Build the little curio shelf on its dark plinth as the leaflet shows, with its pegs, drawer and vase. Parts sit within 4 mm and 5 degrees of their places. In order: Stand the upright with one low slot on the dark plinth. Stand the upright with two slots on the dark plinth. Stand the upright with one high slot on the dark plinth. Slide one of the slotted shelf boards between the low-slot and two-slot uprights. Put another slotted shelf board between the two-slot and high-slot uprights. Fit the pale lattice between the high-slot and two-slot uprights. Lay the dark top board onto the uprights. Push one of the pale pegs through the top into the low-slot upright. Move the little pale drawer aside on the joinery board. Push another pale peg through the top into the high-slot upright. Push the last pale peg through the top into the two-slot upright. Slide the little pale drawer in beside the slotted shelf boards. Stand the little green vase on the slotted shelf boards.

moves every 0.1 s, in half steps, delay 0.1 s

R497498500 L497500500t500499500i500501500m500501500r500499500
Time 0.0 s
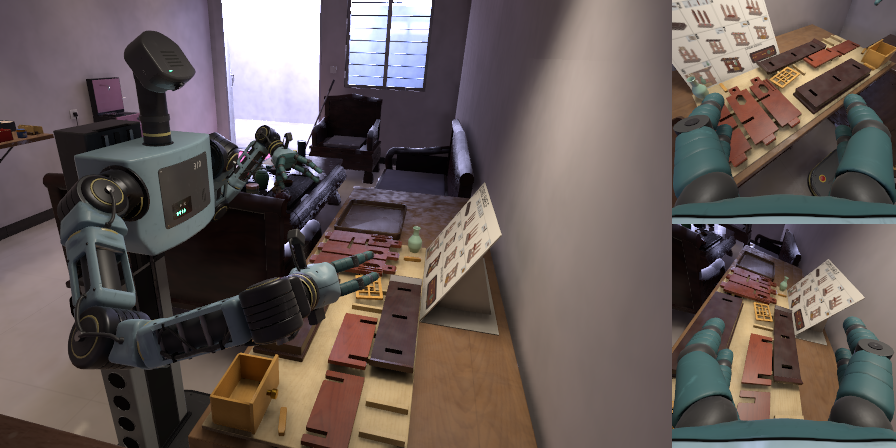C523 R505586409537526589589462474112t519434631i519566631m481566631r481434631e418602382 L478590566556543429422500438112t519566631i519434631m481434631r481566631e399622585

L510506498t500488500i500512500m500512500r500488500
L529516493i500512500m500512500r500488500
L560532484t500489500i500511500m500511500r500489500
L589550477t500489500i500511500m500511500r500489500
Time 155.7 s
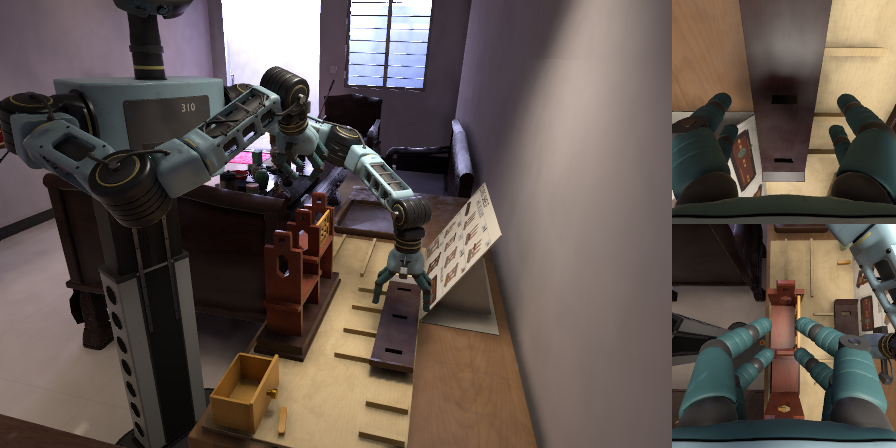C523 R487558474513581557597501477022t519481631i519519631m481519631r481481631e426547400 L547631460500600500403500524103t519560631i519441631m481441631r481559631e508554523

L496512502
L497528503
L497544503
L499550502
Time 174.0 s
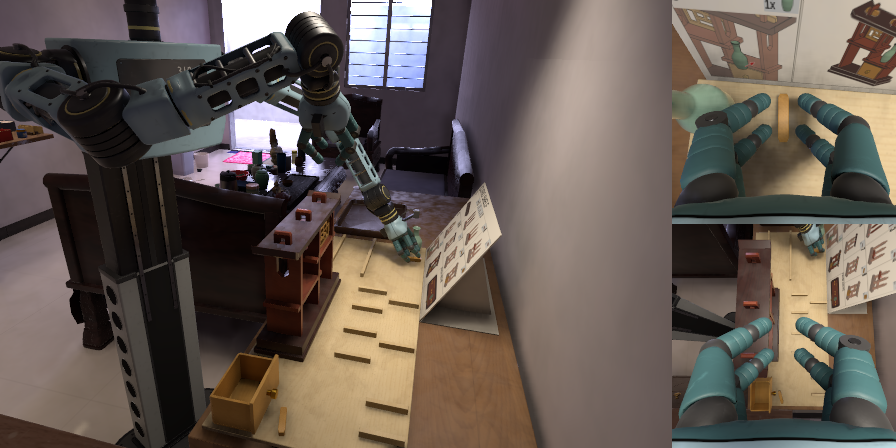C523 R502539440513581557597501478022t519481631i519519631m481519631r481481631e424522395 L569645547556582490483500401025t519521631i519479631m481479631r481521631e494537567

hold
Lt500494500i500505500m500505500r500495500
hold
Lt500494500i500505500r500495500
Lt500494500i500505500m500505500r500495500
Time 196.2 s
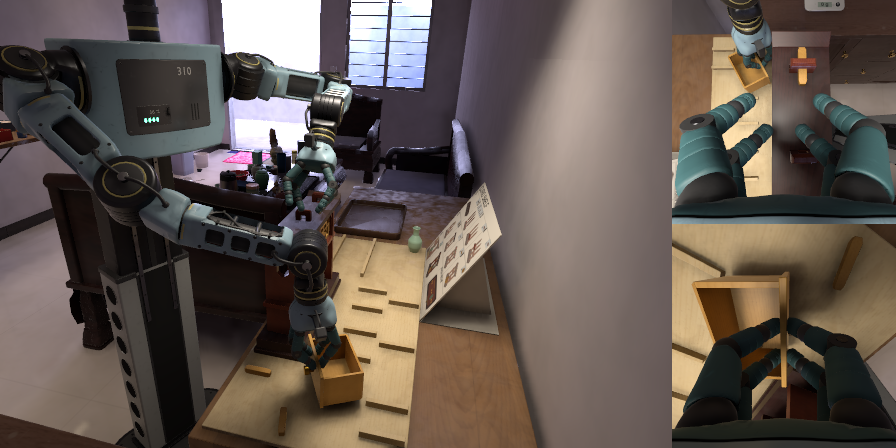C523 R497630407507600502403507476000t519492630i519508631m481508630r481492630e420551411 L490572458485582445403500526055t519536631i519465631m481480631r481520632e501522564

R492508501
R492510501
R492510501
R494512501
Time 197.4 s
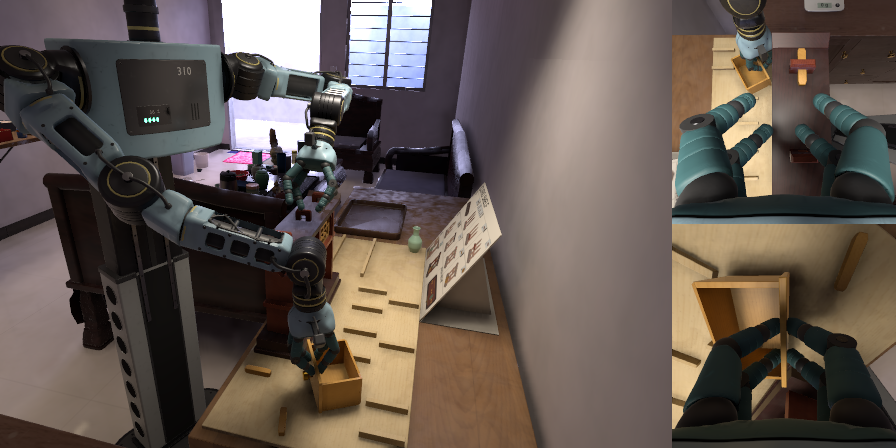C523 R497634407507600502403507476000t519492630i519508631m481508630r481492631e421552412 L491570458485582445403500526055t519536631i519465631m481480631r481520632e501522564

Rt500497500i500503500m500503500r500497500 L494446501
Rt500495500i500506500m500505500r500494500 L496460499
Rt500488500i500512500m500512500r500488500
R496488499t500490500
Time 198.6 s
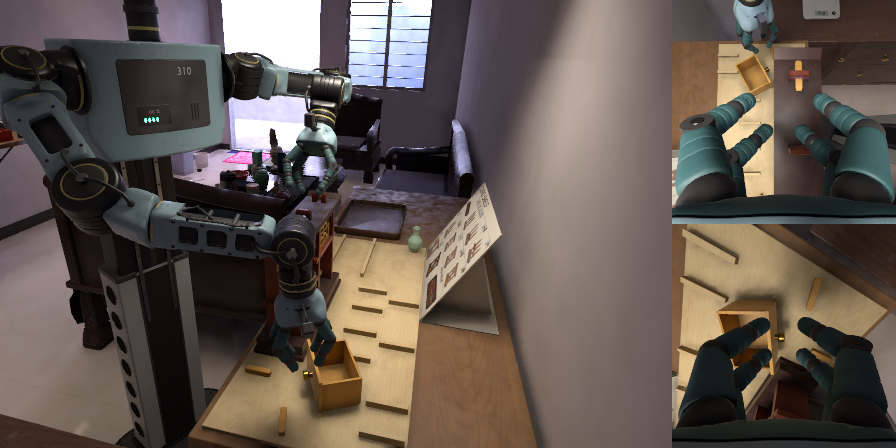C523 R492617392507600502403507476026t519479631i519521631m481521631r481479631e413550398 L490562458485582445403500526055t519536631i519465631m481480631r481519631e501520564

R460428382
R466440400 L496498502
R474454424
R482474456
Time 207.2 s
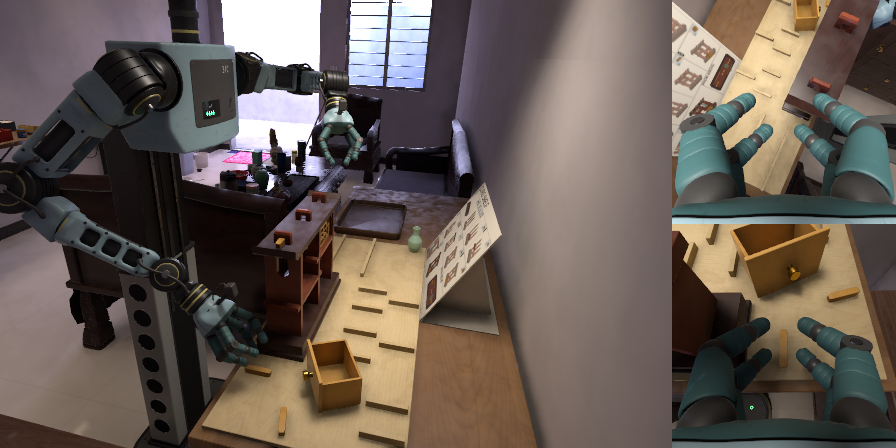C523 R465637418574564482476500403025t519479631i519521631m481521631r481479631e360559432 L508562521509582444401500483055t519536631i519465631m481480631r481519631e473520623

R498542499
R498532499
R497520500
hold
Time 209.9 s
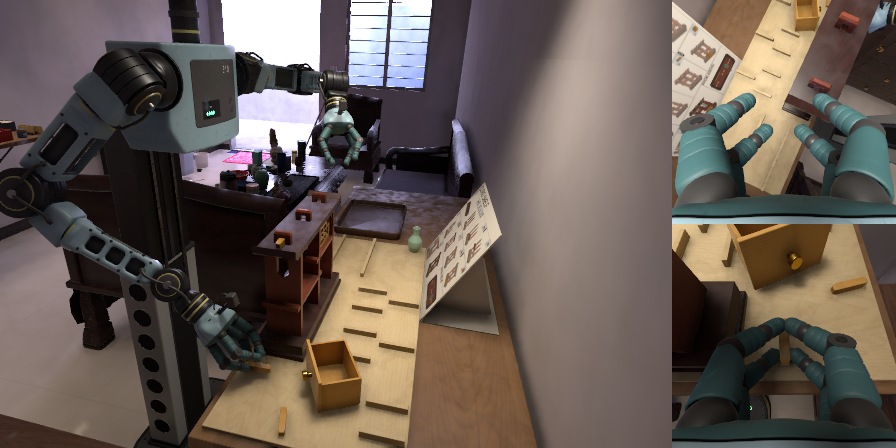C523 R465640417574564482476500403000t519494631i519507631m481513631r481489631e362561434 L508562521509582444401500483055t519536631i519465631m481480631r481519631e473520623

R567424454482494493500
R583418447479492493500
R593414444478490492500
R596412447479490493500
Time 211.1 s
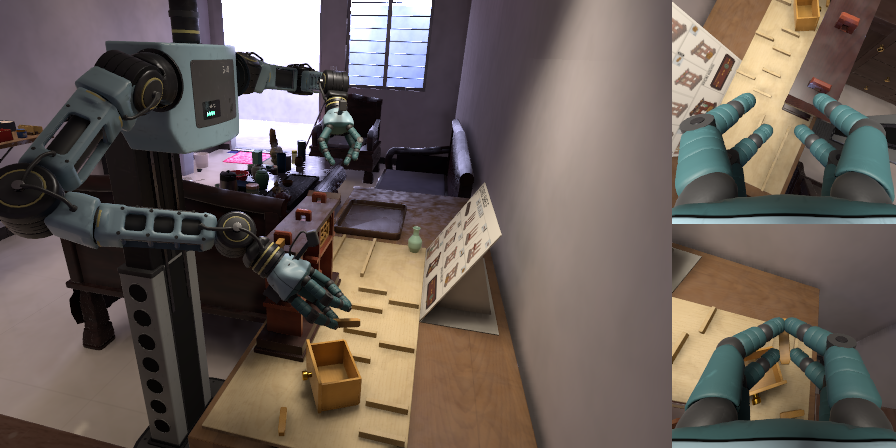C523 R509599402581555483495477403000t519494631i519507631m481513631r481489631e390552397 L508562521509582444401500483055t519536631i519465631m481480631r481519631e473520623

R540432580508466506500
R529436594509462505500
R519438606509458505500
R510440617509456505500
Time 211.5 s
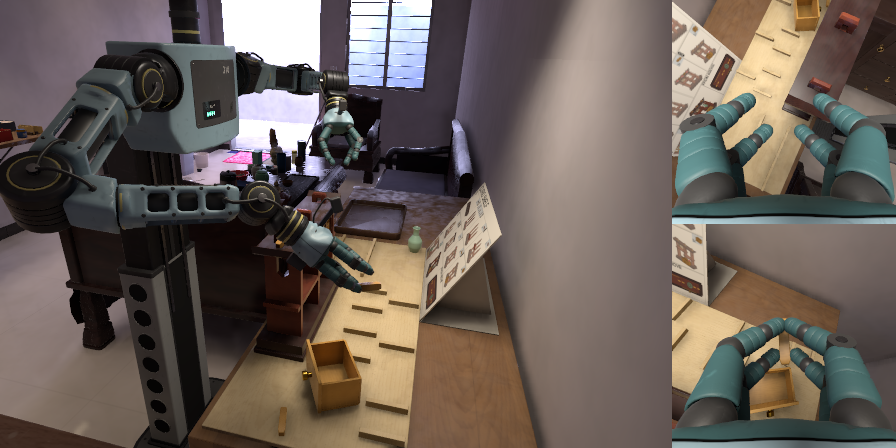C523 R517587414581559500514480403000t519494631i519507630m481513631r481489631e400546391 L508562521509582444401500483055t519536631i519465631m481480631r481519631e473520623

R499442624509454502500i500497499
R493444629510454500500
R484448629510452500500e537498499
R477452632508450499500
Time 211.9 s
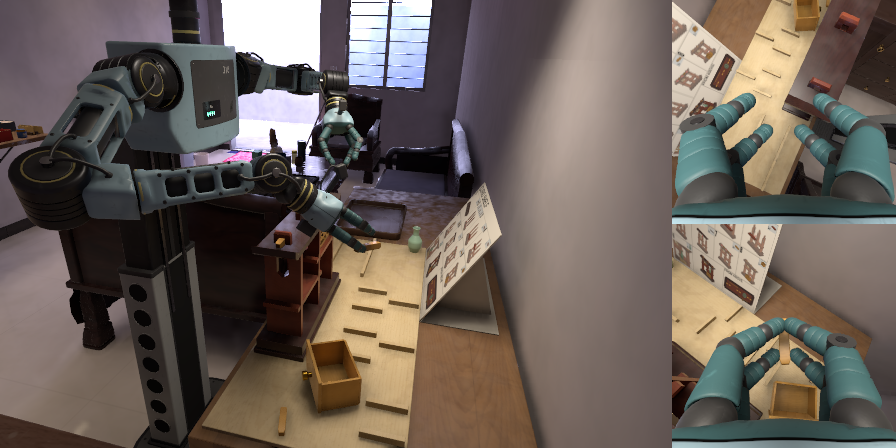C523 R518577434577560522538485409000t519494631i519507631m481513631r481489631e406544390 L508562521509582444401500483055t519536631i519465631m481480631r481519631e473520623

R468458630507448501500
R460466630506448502500
R451474628507446504500
R444484625506444505500
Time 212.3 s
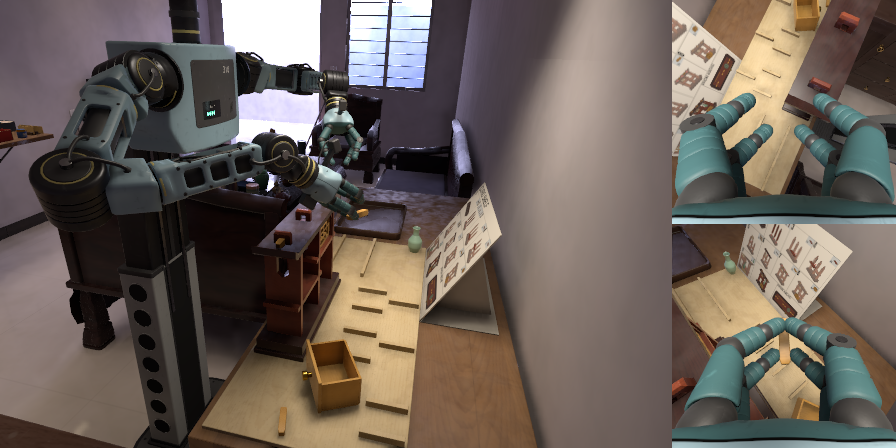C523 R513570456566560545563488423000t519494631i519508631m481513631r481489631e412545391 L508562521509582444401500483055t519536631i519465631m481480631r481519631e473520623

R435498617504442508500
R428508609502442510500
R424520598500444513500
R427530585499448514500
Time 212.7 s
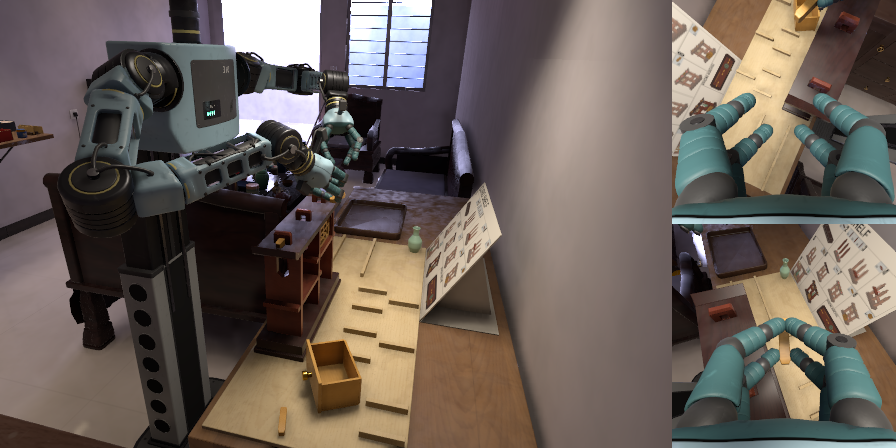C523 R503569477546561565585493447000t519494631i519508631m481513631r481489631e419549394 L508562521509582444401500483055t519536631i519465631m481480631r481519631e473520623

R441538565500460513500
R462540546501474508500
R481536526
R491526514
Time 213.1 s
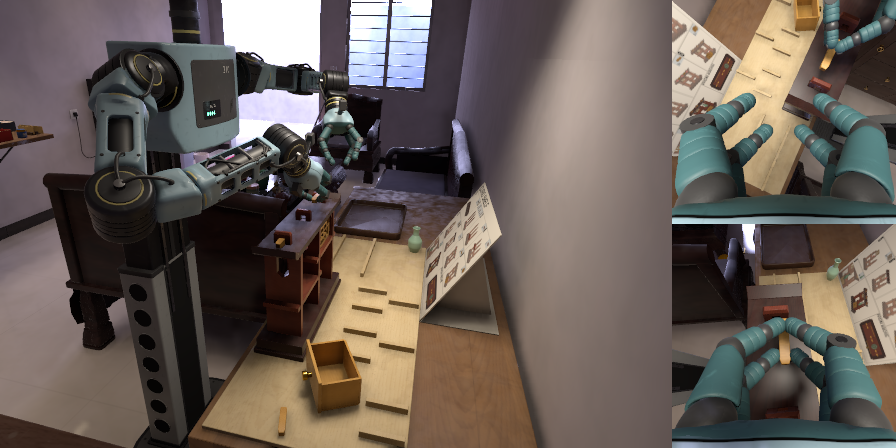C523 R492575489524564573595499470000t519494631i519508631m481513631r481489631e424553398 L508562521509582444401500483055t519536631i519465631m481480631r481519631e473520623

R495516506500498500500
hold
hold
hold
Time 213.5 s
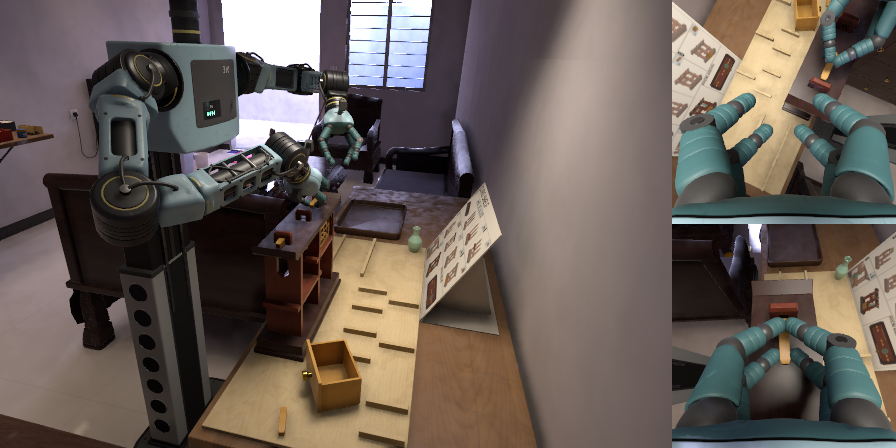C523 R492579491522564573596499472000t519494631i519508631m481513631r481489631e424554399 L508562521509582444401500483055t519536631i519465631m481480631r481519631e473520623

hold
R499500502
R500500503500502500500
R501502506500504500500
R501502508
R500502513
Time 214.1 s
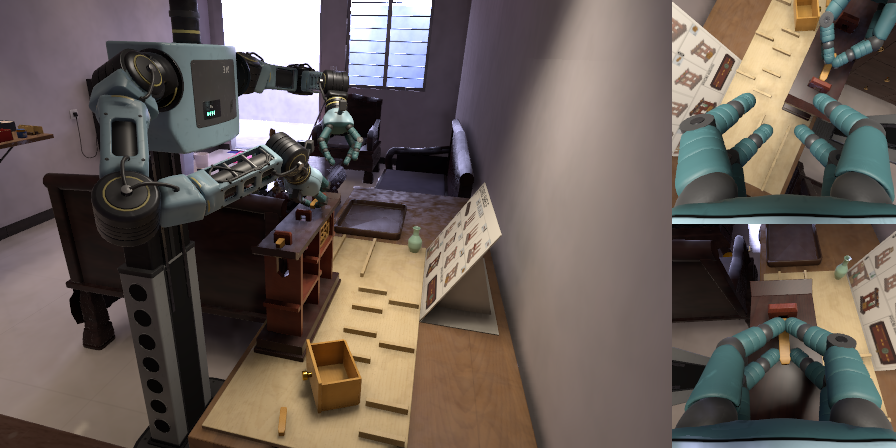C523 R492579491522564573596500471000t519494631i519508631m481513631r481489631e424555399 L508562521509582444401500483055t519536631i519465631m481480631r481519631e473520623

R501500514500502500500
R501500514
R501500514
R500500513
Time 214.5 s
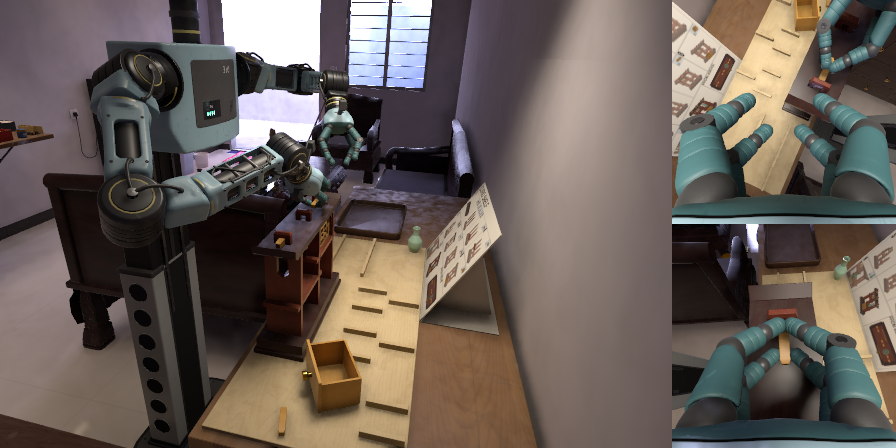C523 R493580493523564573595500470000t519494631i519508631m481513631r481489631e425556401 L508562521509582444401500483055t519536631i519465631m481480631r481519631e473520623

R501498514
R501498514
R501498514
R501500514
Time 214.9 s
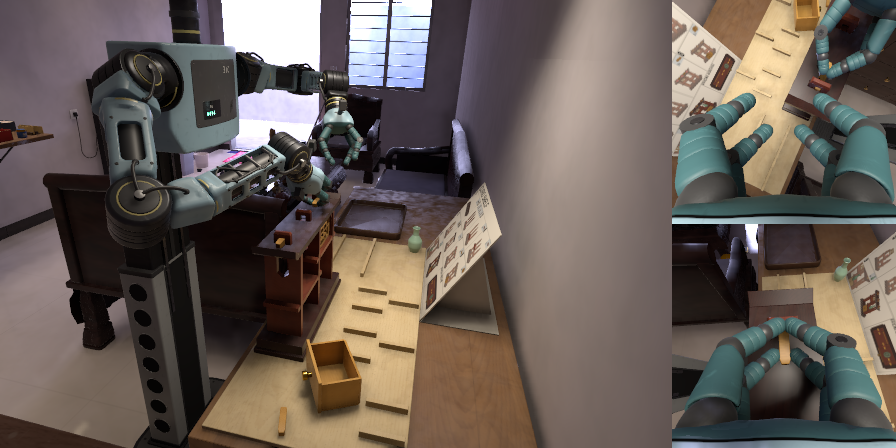C523 R493580496523564573595500470000t519494631i519508631m481513631r481489631e427557402 L508562521509582444401500483055t519536631i519465631m481480631r481519631e473520623

R500500513
R501500511
R501498511
R501498514
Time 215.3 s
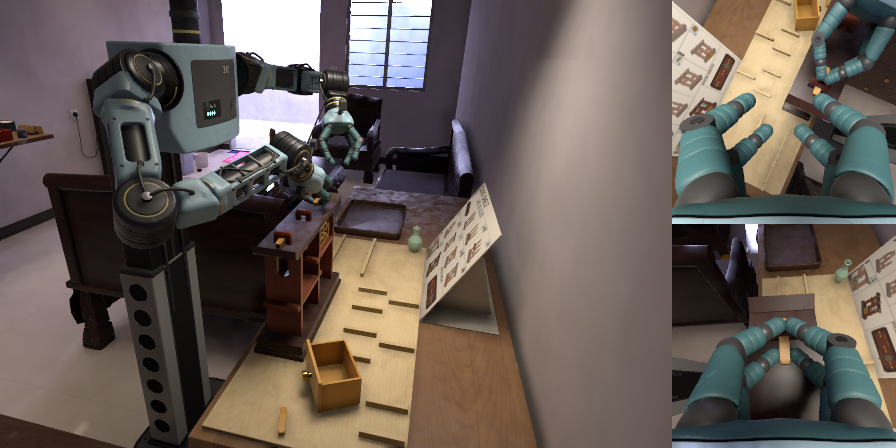C523 R494580498523565573595500470000t519494631i519508631m481513631r481489631e428558404 L508562521509582444401500483055t519536631i519465631m481480631r481519631e473520623

R501498514
hold
hold
hold
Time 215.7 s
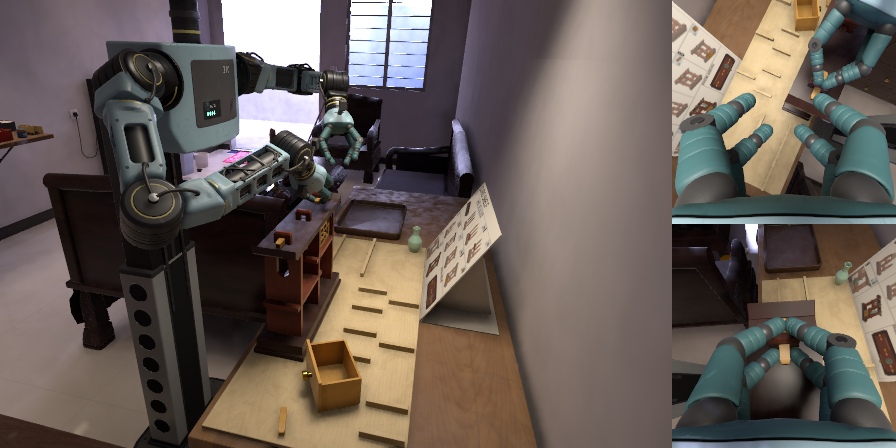C523 R494580500523564573595500470000t519494631i519508631m481513631r481489631e430559406 L508562521509582444401500483055t519536631i519465631m481480631r481519631e473520623

hold
hold
Rt500498500i500502500m500502500r500498500
hold
hold
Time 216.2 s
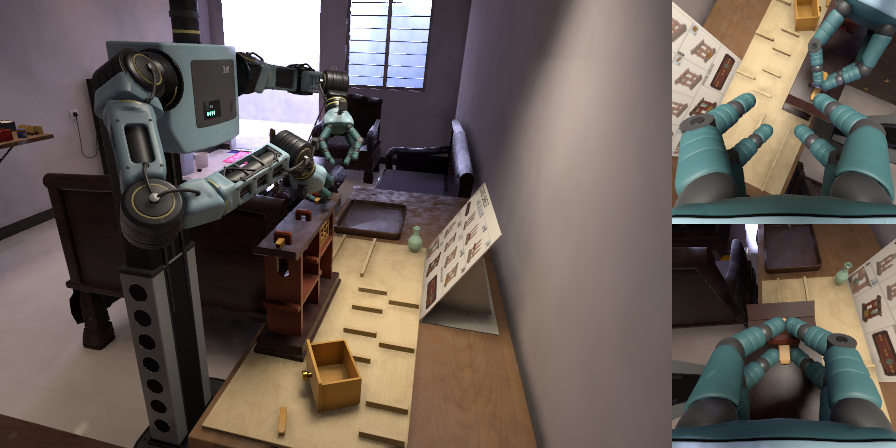C523 R494580501523564573595500470000t519493631i519508631m481514631r481487631e430559406 L508562521509582444401500483055t519536631i519465631m481480631r481519631e473520623

Rt500498500i500502500m500502500r500498500
hold
Rt500498500m500502500
Rt500498500i500502500m500502500r500498500
Rm500502500
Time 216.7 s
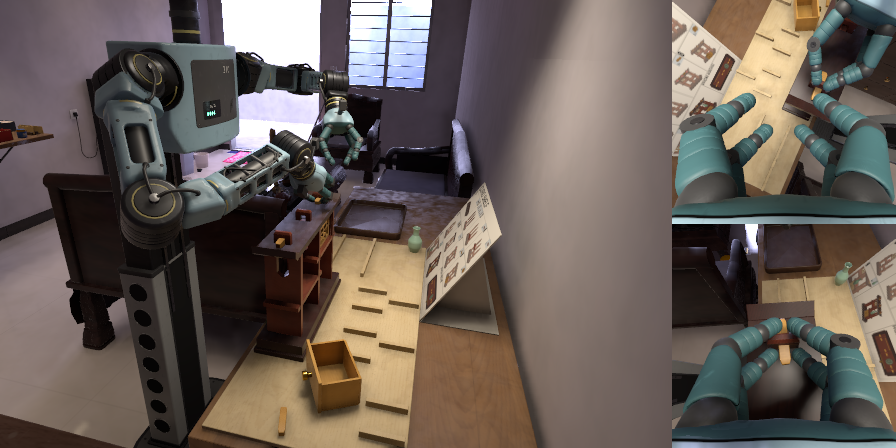C523 R494580501523564573595500470004t519490631i519511631m481517631r481485631e430559406 L508562521509582444401500483055t519536631i519465631m481480631r481519631e473520623

Rt500498500m500502500r500498500
Rt500498500i500502500r500498500
Rt500497500r500498500
Rt500497500r500498500
Rt500497500i500502500r500498500
Rt500497500
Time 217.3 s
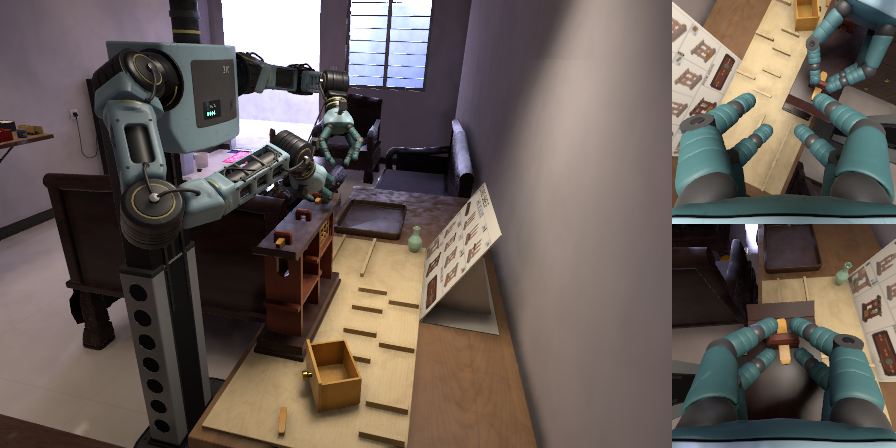C523 R494580501523564573595500470011t519486631i519513631m481519631r481483631e430559406 L508562521509582444401500483055t519536631i519465631m481480631r481519631e473520623

R497494497t500493500i500508500m500502499r500496500
R495484493i500507500
R492468481m500502500
R491454467499500502500
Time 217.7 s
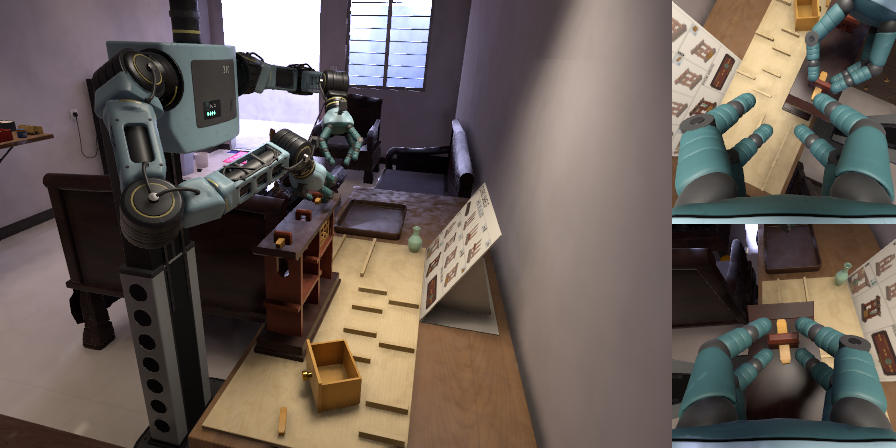C523 R494578500523564573595500470023t519480631i519520631m481520631r481480631e430559405 L508562521509582444401500483055t519536631i519465631m481480631r481519631e473520623

R488452439496498502500
R483458408492494501500
R477466383489492501500
R476472366486492501500
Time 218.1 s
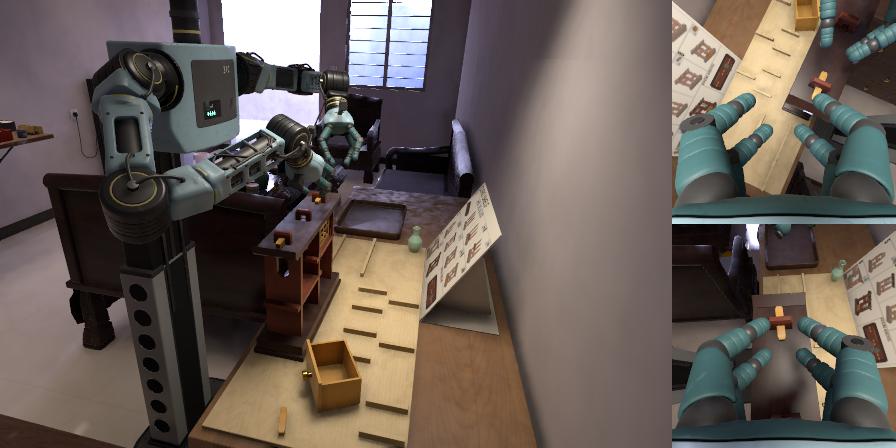C523 R492571489522567571596499471026t519479631i519521631m481521631r481479631e427553399 L508562521509582444401499483055t519536631i519465631m481480631r481519631e473520623

R475474360486492501500
R475476358485492503500
R475478358485490503500
R475482358485490503500
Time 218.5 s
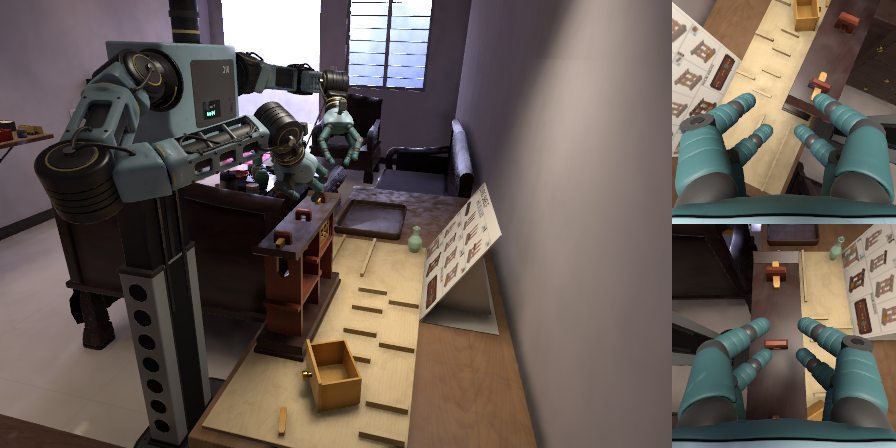C523 R488566465518573566597498475026t519479631i519521631m481521631r481479631e416540389 L508562521509582444401500483055t519536631i519465631m481480631r481519631e473520623

R477496362483490502500
R480520364482490503500
R482544368479488503500
R485560371476488504500
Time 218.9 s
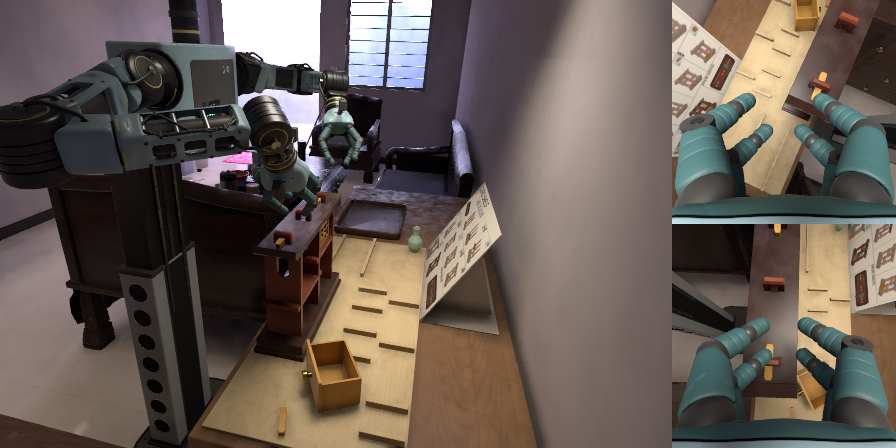C523 R485567441514579560598497481026t519479631i519521631m481521631r481479631e405527384 L508562521509582444401500483055t519536631i519465631m481480631r481519631e473520623

R485570371476488504500
R485574371476488504500
R485580376476488504500
R486586385476488504500
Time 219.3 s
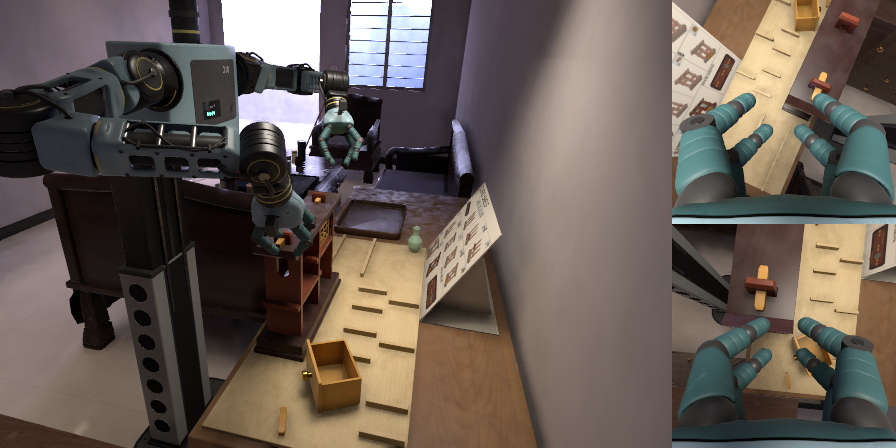C523 R483579419508586550599497489026t519479631i519521631m481521631r481479631e402524383 L508562521509582444401500483055t519536631i519465631m481480631r481519631e473520623

R489600406476488504500
R495616431476488504500e525550510
R501630452477488502500e531562515
R504638464479490503500e535566521
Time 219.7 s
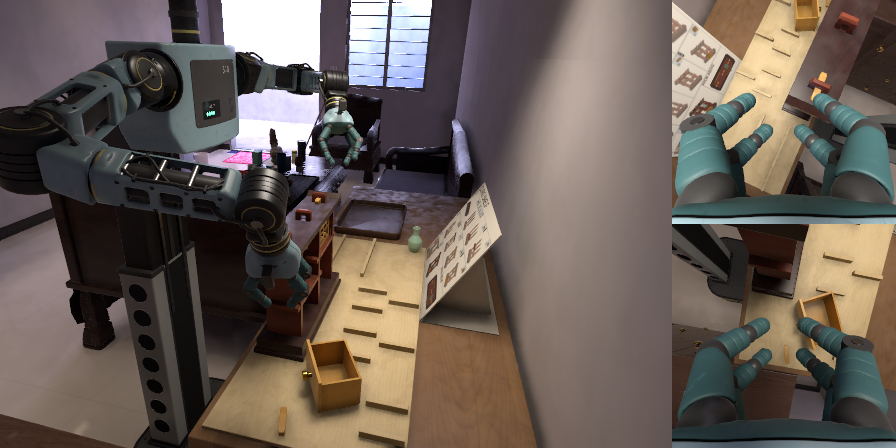C523 R482596403503592540600498496026t519479631i519521631m481521631r481479631e404529384 L508562521509582444401500483055t519536631i519465631m481480631r481519631e473520623

R504642470480490502500
R504644473480490502500
R503630477482492500500
R501606483483492502500
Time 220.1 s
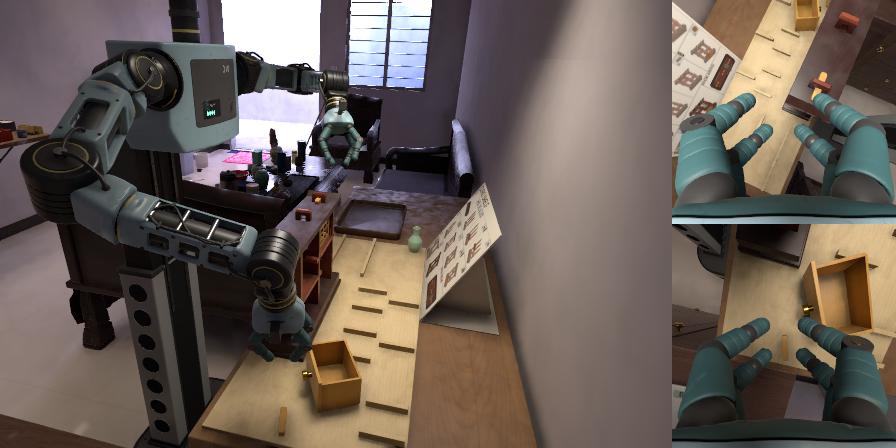C523 R483620397500595531600499502026t519479631i519521631m481521631r481479631e410540388 L508562521509582444401500483055t519536631i519465631m481480631r481519631e473520623

R499572489
R499540494
R498516499
hold
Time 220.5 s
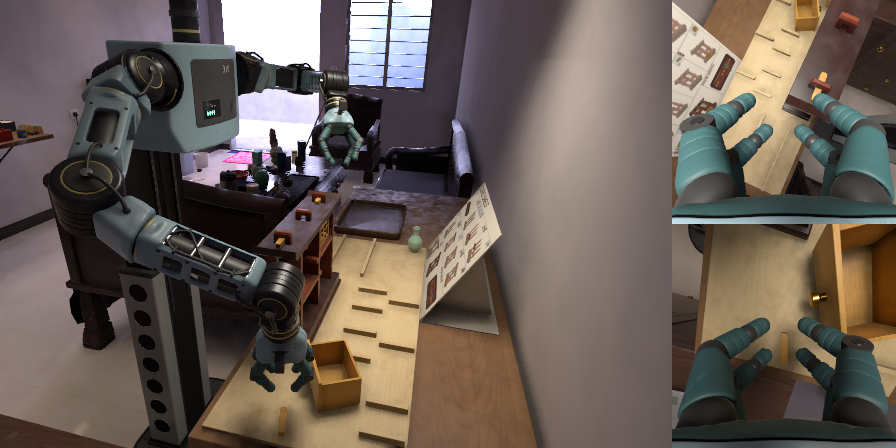C523 R484632395498597525600500505026t519479631i519521631m481521631r481479631e415547392 L508562521509582444401500483055t519536631i519465631m481480631r481519631e473520623

R499500502498500499500
hold
R499502502
R497514500
R496528502
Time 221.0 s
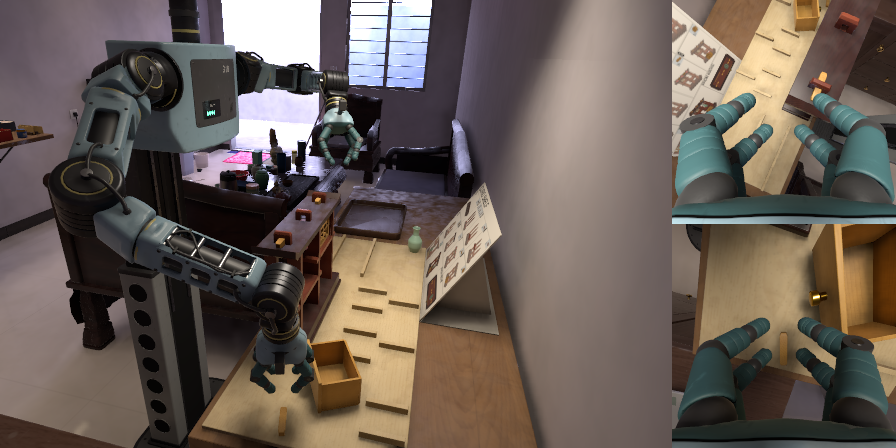C523 R484633395499597525600500505026t519479631i519521631m481521631r481479631e415548393 L508562521509582444401500483055t519536631i519465631m481480631r481519631e473520623

R496544502500502500500
R496552502
R499550502
R499542502
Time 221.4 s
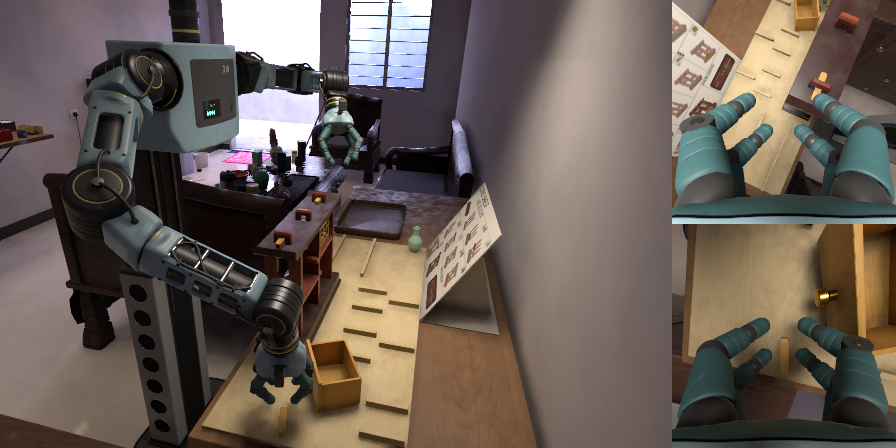C523 R483640395499597525600500504026t519479631i519521631m481521631r481479631e417551395 L508562521509582444401500483055t519536631i519465631m481480631r481519631e473520623

R499530502
R499522502
R499514502
hold
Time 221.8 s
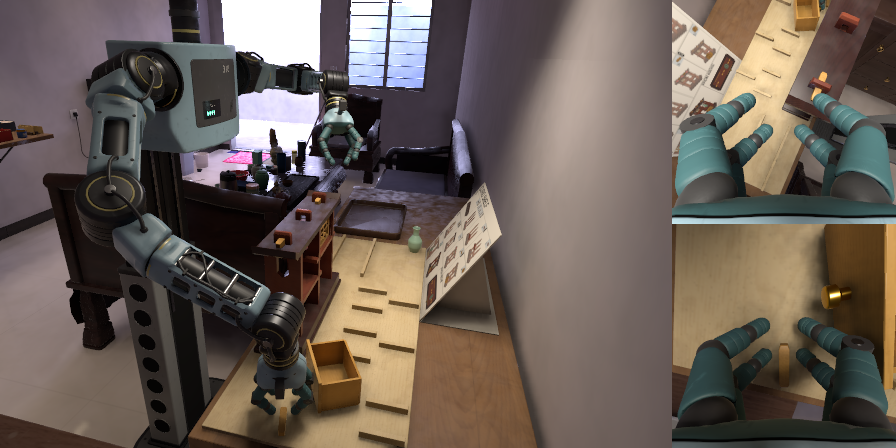C523 R483646395499597525600500504026t519479631i519521631m481521631r481479631e419554398 L508562521509582444401500483055t519536631i519465631m481480631r481519631e473520623

hold
R497500500
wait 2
Rt500504500i500496500m500495500r500505500
hold
Rt500504500i500496500m500495500
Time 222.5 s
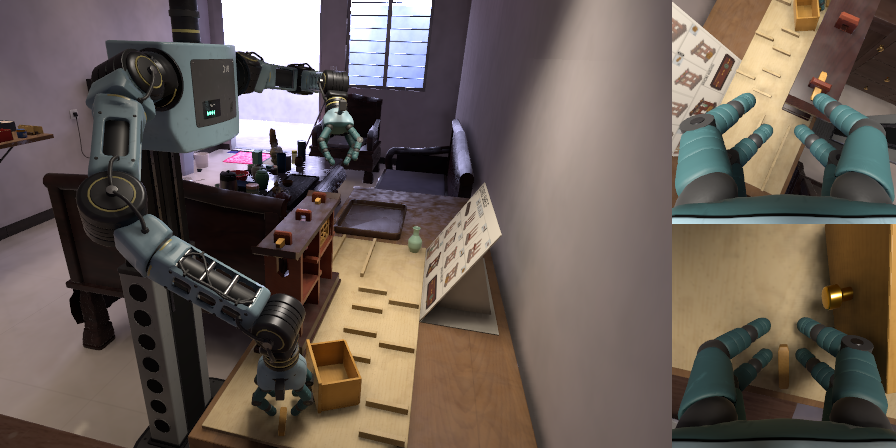C523 R484646395499597525600500504022t519481631i519520631m481520631r481481631e420554398 L508562521509582444401500483055t519536631i519465631m481480631r481519631e473520623

Rt500504500i500496500m500495500r500505500
Rt500504500i500496500m500495500r500505500
Rt500504500i500496500m500495500
Rt500504500i500496500m500495500r500505500
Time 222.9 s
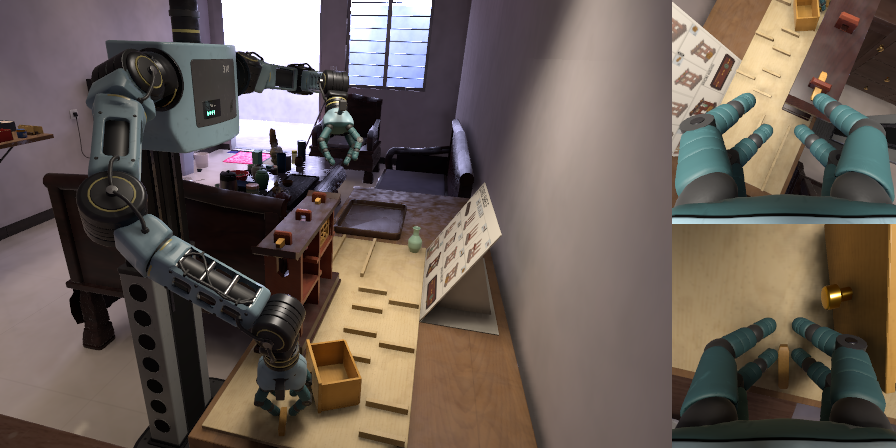C523 R484646395499597525600500504013t519486631i519515631m481515631r481486631e420554398 L508562521509582444401500483055t519536631i519465631m481480631r481519631e473520623

Rt500504500i500496500m500494500r500505500
Rt500504500i500496500m500499499r500499500
Rt500504500i500496500m500499499r500499499
Rt500504500i500496500r500499499
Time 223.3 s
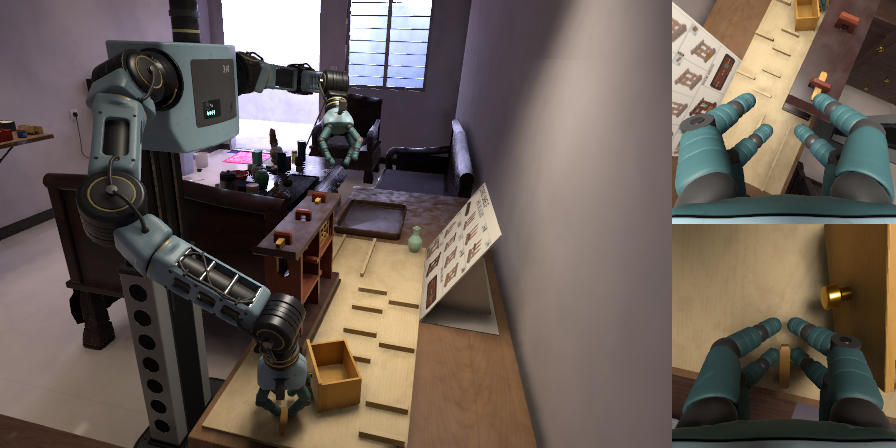C523 R484646395499597524600500504004t519491631i519510631m481514632r481488631e419554398 L508562521509582444401500483055t519536631i519465631m481480631r481519631e473520623

Rt500504500i500496500
Rt500500499i500499500m500498500r500502500
Rt500502499i500495498m500493498r500507498
Rt500503498i500493496m500491497r500508497
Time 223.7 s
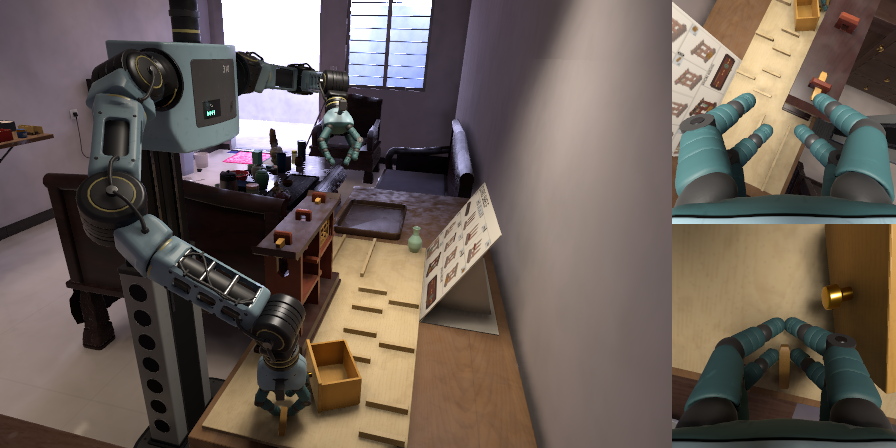C523 R484646395499597525600500504000t519493630i519508631m481514631r481487631e420554398 L508562521509582444401500483055t519536631i519465631m481480631r481519631e473520623

Rm500491497r500508497
Rt500501500i500498499m500495499r500504499
Rt500501500i500498499m500495498
hold
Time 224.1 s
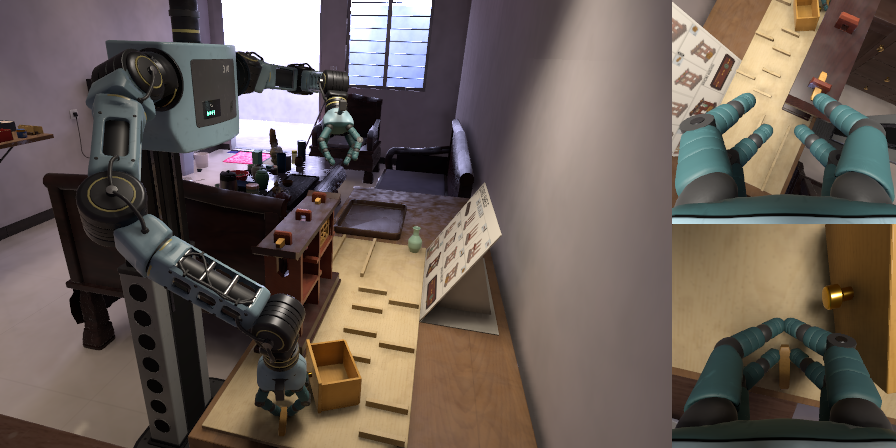C523 R484646395499597525600500504000t519493630i519507630m481513631r481488631e420554398 L508562521509582444401500483055t519536631i519465631m481480631r481519631e473520623

hold
R497492500
R497482500
R500464500498502499500
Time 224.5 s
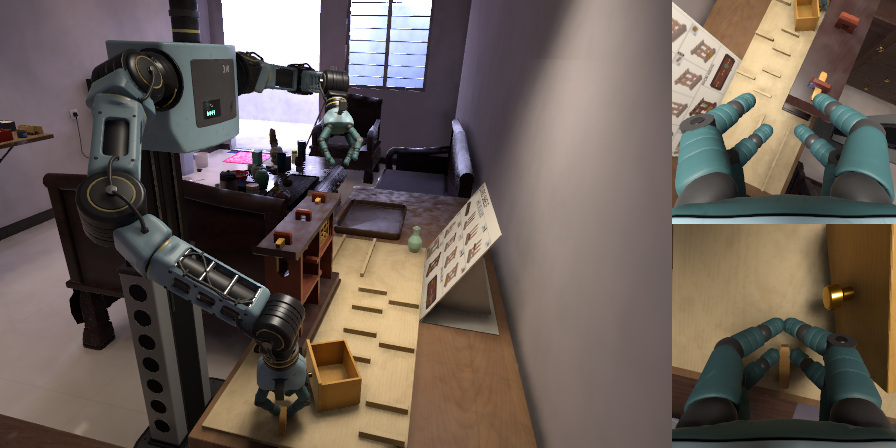C523 R483646395499597525600500504000t519493630i519507630m481513631r481488631e419554398 L508562521509582444401500483055t519536631i519465631m481480631r481519631e473520623

R506450499
R524428493495504496500
R543408489494508495500
R560392487491512492500
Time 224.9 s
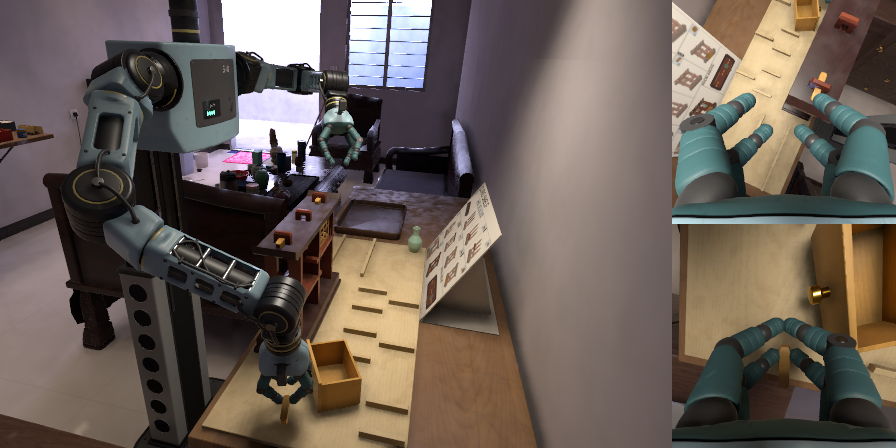C523 R486636394501597523600499503000t519493630i519507630m481513631r481488631e417551395 L508562521509582444401500483055t519536631i519465631m481480631r481519631e473520623

R572382492489514491500
R575380507491514492500e529468487
R571382524494512495500
R563392552
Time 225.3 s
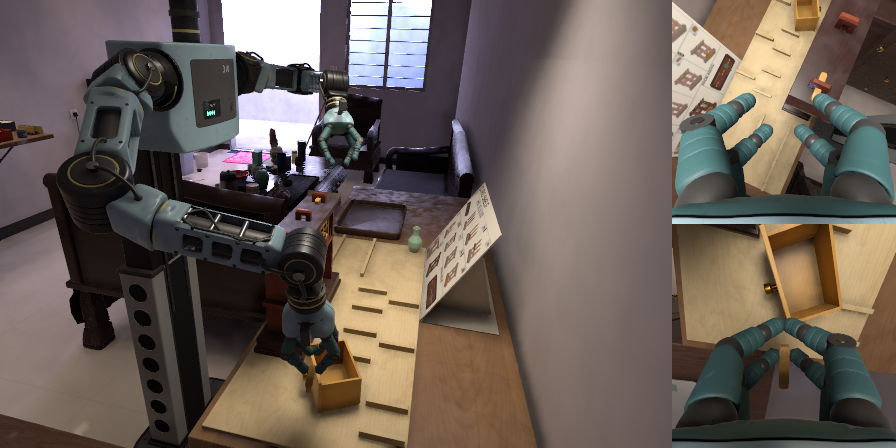C523 R498617393507598517600494495000t519493630i519507630m481513631r481488631e419545392 L508562521509582444401500483055t519536631i519465631m481480631r481519631e473520623

R554406579500502503500
R545420602503496505500
R537430619505492509500
R528436629505488507500
